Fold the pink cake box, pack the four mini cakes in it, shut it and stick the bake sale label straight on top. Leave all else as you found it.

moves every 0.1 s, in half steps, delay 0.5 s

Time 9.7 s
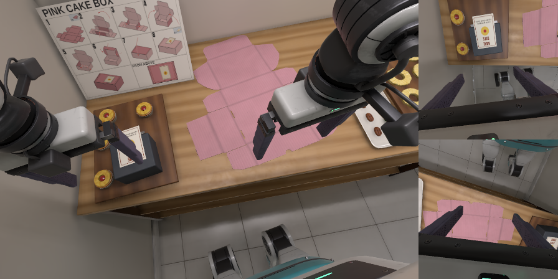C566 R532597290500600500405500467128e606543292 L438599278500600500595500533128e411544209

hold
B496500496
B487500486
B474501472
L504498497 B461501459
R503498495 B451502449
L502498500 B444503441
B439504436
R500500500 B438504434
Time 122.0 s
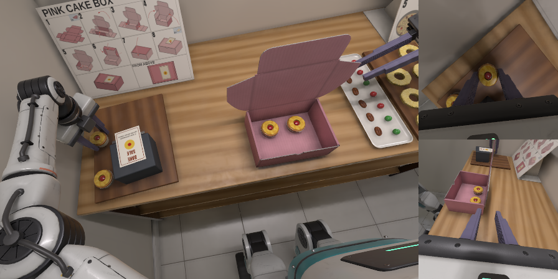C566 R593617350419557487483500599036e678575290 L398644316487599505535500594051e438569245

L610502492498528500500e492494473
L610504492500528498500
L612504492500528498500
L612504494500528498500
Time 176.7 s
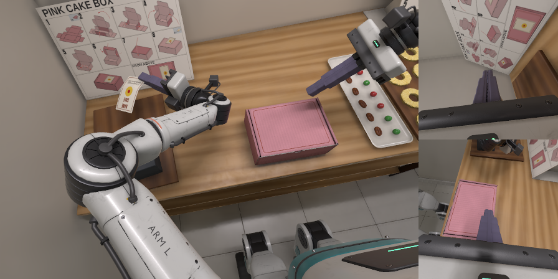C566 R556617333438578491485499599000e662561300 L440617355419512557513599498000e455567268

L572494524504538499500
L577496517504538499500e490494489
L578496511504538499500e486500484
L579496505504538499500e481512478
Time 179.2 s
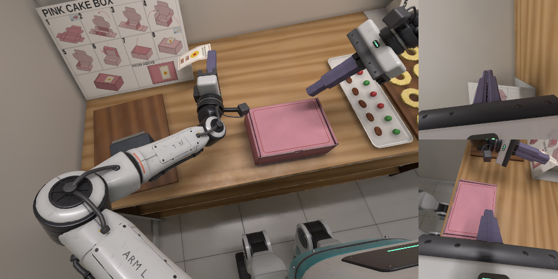C566 R556617333438578491485499599000e662561300 L494615372505506600510599494000e445574257

L569502462499538496500
L566502456500538498500e495514491
L566500452502540498500e497504496
L561502447501540496500e503490506
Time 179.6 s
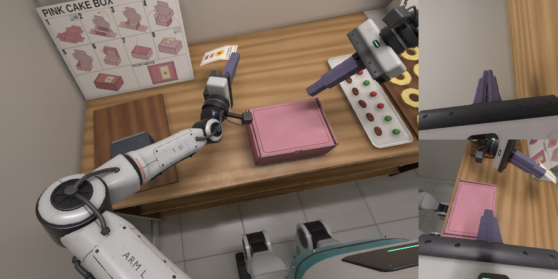C566 R556617333438578491485499599000e662562300 L511616368534505594510599491000e444576256

L558504441499538496500
L553498436499538496500
L549498432499540496500
L542500429500540498500
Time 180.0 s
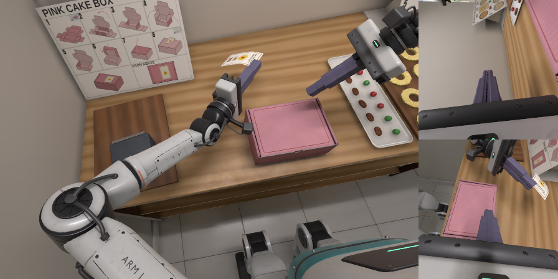C566 R556617333438578491485499599000e662562300 L527616360559504581509599488000e443580254

L538500424502540498500e508484511
L531498421501540496500e505488505
L523500420499540496500e507486509
L519500419500540498500e510486511
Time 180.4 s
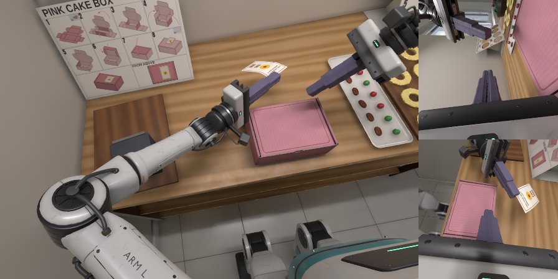C566 R556617333438578491485499599000e662562300 L539617347579502561508599486000e444577256

L512498417499538496500e510484511
L506500416499538496500
L501500421501536496500
L499522450500524498500
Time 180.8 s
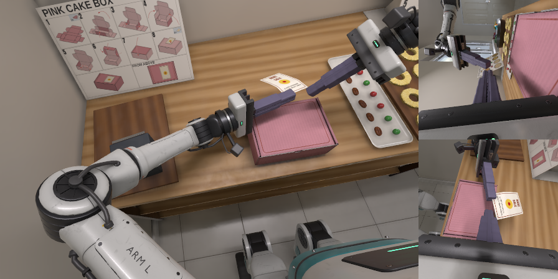C566 R556617333438578491485499599000e662562300 L546617331593500536506599484000e446572259

L501542480
L503544492494502499500
L503534492486500498500
L501526494473500498500
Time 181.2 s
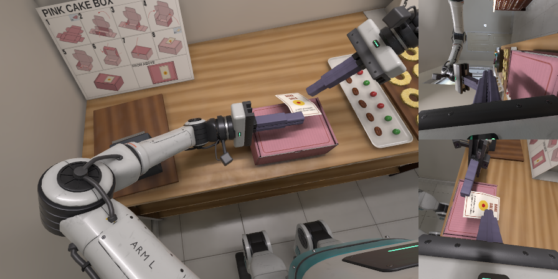C566 R556617333438578491485499599000e662562300 L549617313600498508503598483000e448569261

L499520496469500496500
L500510498479500497500
L500504500
hold
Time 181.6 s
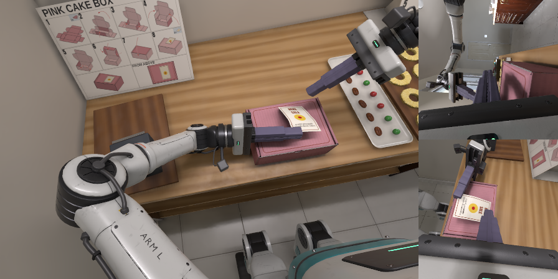C566 R556617333438578491485499599000e662562300 L549624307600497501503598479000e450573263

hold
R490526497497500510500
R481552497497500523500
R486566498496498527500
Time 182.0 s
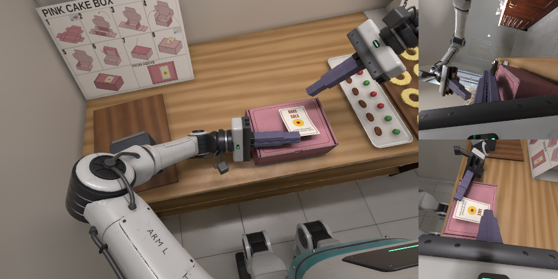C566 R556617333438578491485499599000e662562300 L549628307600495501506593463000e451576265

R494562501495498525500
R498546500497500519500
R500528500500500512500
R500522500501500506500
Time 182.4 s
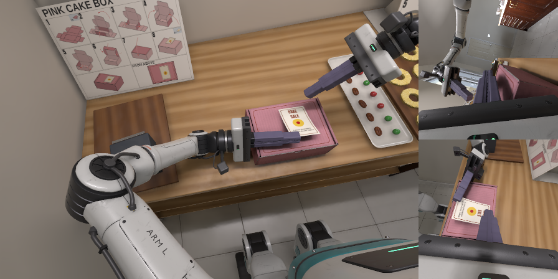C566 R555621333434574490485500599000e663564300 L549628306600495501505593463000e451576265

R500524500499500504500
R500516500
hold
R504516497499500496500
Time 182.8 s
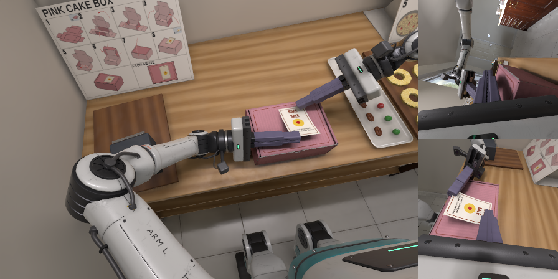C566 R553632333423562487484500599000e666578299 L549628307600495501505593463000e451576265

hold
L500498498500500498512
hold
L500500498500502500500
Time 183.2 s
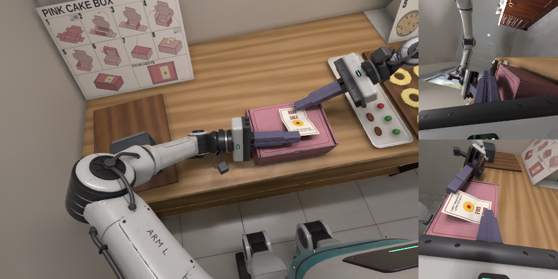C566 R553634333420559487484499599000e666582298 L549628307600495502505593463000e451576265

hold
hold
hold
L501500496
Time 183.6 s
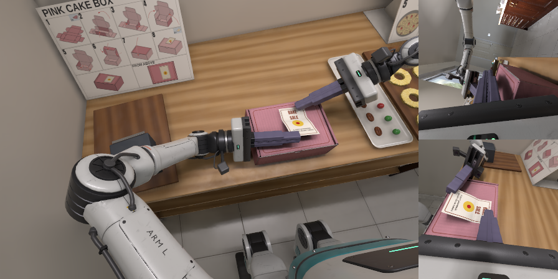C566 R553634333420559488484499599000e667582298 L549628307600495503506593463000e451576265

L506494469
L509490450502500502500
L512492484510502513500
L515498532520504523500
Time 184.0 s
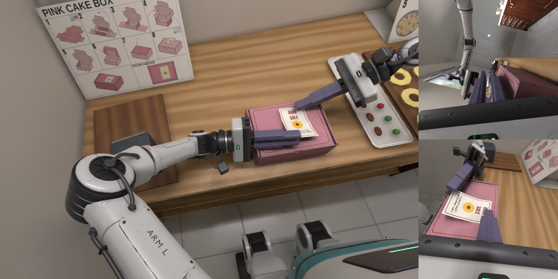C566 R553634333420559488484499599000e667582298 L549628306600495502505593463012e451576265

L510502559524504529500
R502514498 L503506564524504529500
L495508563524504529500
L493510564525504531500
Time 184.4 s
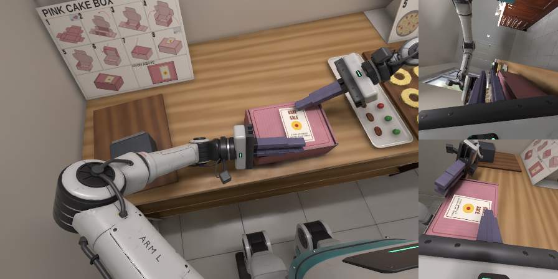C566 R553634333420559488484499599000e667582298 L550627300600496502504593464012e449574262

L491510562525504531500
L492512560522504527500
L494516543514502516500
L495520525
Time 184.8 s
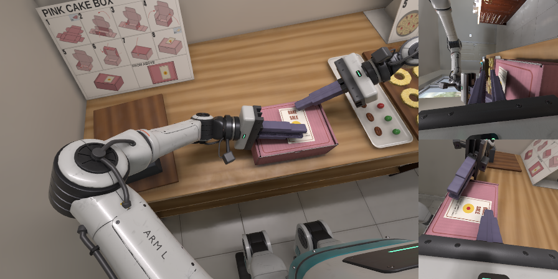C566 R553634333420559488484499599000e667582298 L551627313598520500480597484012e455563267

L497522510
L501518504
L502512500
hold
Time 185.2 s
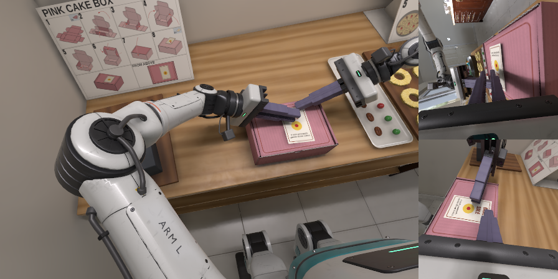C566 R553634333420559488484499599000e667582298 L550629324593538501462593499012e461557271

L502508500498500502500
hold
hold
hold
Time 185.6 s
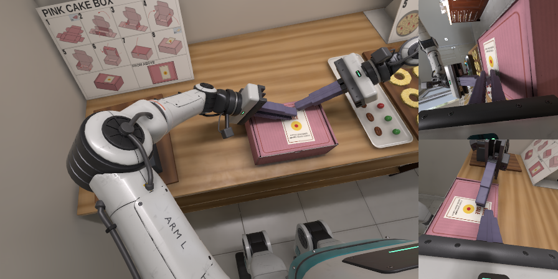C566 R553634333420559488484499599000e667582298 L549633326592538502462592500011e463559273

L502506498
L505506481
L507508463
L509508448
L509508446e475500479
L509508446e477502481
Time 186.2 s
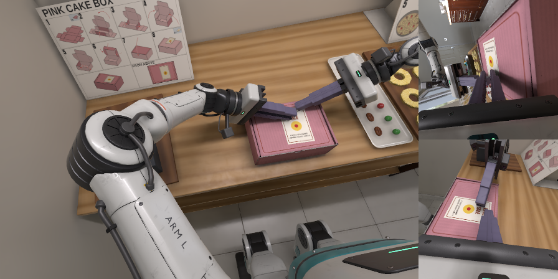C566 R553634333420559488484499599000e667582298 L549633326592538501462592500011e463559273

L510508446e481496482
L510508446e486494486
L509508448e486496486
L507508463e493498493
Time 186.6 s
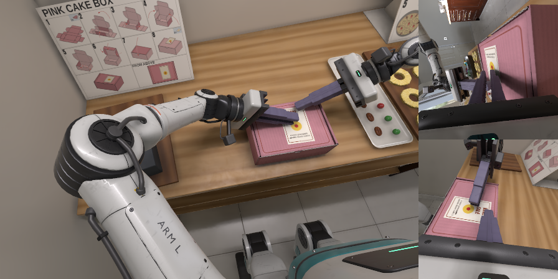C566 R553634333420559488484499599000e667582298 L550633321592539503461592500011e460557270

R502510498 L503504479e502496500
R502490498e500480502 L502482488
R502468498 L503462492
R498466498 L502466498
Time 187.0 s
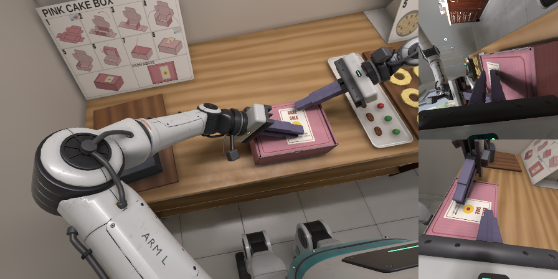C566 R553634333420559488484499599000e667582298 L552633311592539503461592500011e455557266

R500488498 L500488498
hold
hold
R516462502500500500540 L487454508500500486540
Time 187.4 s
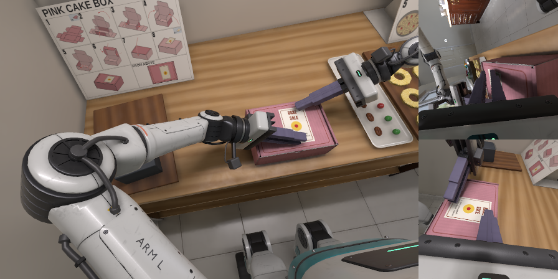C566 R553634333421560487484500599000e667581298 L552632307592539502461592500012e453555264

R535426505500500500540 L470412518500500470540
R562428509500500500540 L452406535501500465540
R582452510500500500540 L446428546499500468540
R593466515500500500540 L463458536499500478527
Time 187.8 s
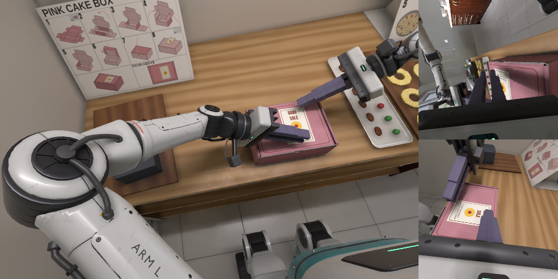C566 R553629333421560487484500599000e667578298 L553628306592539501461592499012e454552262

R589472514500498500524 L488486512501500492500
R556482508
hold
hold
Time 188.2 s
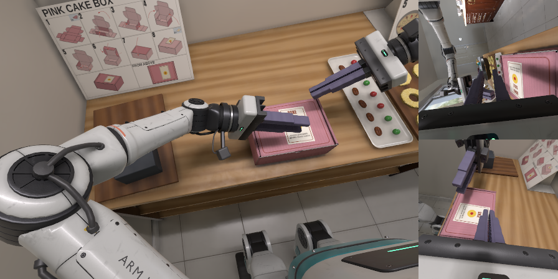C566 R561618334421560488484499599015e672574295 L546613310597523502477597500033e449553258

hold
hold
hold
hold
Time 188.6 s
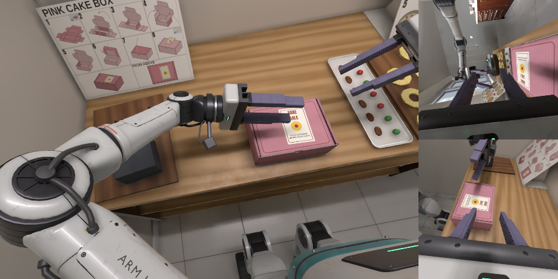C566 R578612337421560488484499599060e680573288 L542608315599514502486599500060e449555258

hold
L500502500
hold
hold
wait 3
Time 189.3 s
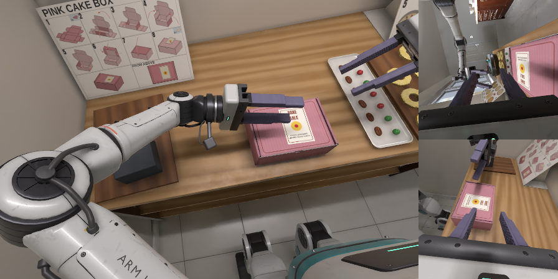C566 R578612337421560487484499599060e680573288 L542608315599514502486599500060e448555258

hold
hold
hold
hold
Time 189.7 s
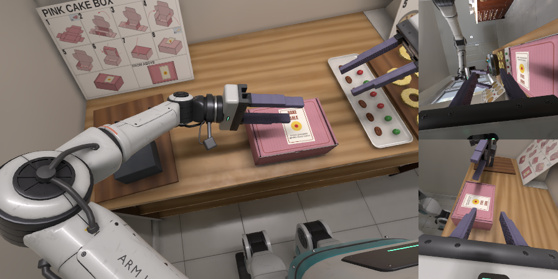C566 R578612337421560487484499599060e680573288 L542608315599514502486599500060e448555258

hold
hold
hold
hold
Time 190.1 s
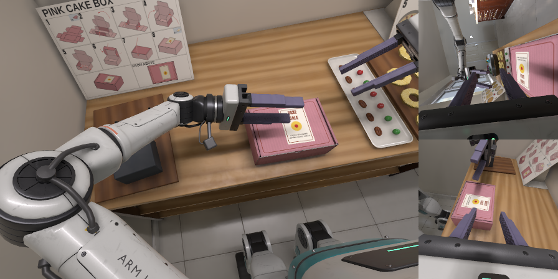C566 R578612337421560487484499599060e680573288 L542608315599514502486599500060e448555258

done
